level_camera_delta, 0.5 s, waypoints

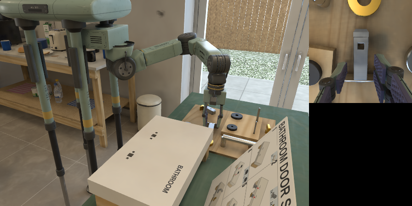R 235 478 838, 0 100 0, -95 0 32, 40. Base. Camera 529, 0 42 91, 100 1 0

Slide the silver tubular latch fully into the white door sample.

R500520500500500500500 B500500500
